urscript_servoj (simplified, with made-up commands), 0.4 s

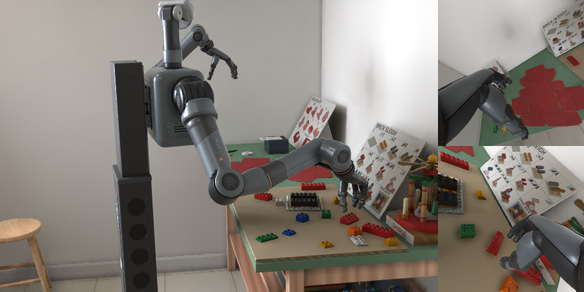R joints 3 33 -2 107 42 -70 -11, 551 -325 76, 0 0 -100, 92 40 0, 46, tips 17 16 124, 26 78 124, 6 78 125, -13 40 66. L joints -28 73 70 126 93 -96 15, 363 486 447, 0 0 -100, -100 0 0, 96, tips 17 13 122, 29 -106 123, 6 -107 125, -18 -107 121. Torso joints 681. Base. Camera -284 -1769 629, 26 94 -21, 96 -27 -3
right: servoj([0.0591, 0.5764, -0.0363, 1.8748, 0.7305, -1.2268, -0.1939])
right: rq_move(133)
right: set_thumb([0.017, 0.016, 0.124])
right: set_index([0.026, 0.078, 0.124])
right: set_middle([0.006, 0.078, 0.125])
right: set_ring([-0.013, 0.040, 0.066])
left: servoj([-0.4961, 1.2686, 1.2234, 2.1958, 1.6229, -1.6812, 0.2635])
left: rq_move(0)
left: set_thumb([0.017, 0.013, 0.122])
left: set_index([0.029, -0.106, 0.123])
left: set_middle([0.006, -0.107, 0.125])
left: set_ring([-0.018, -0.107, 0.121])
set_torso([0.681])
set_base([0.000, 0.000, 0.0000])

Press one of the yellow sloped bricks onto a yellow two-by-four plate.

right: servoj([0.0861, 0.6060, 0.0796, 1.7226, 0.6649, -1.1789, -0.0789])
right: rq_move(132)
right: set_index([0.026, 0.078, 0.125])
set_base([0.000, 0.000, 0.0006])
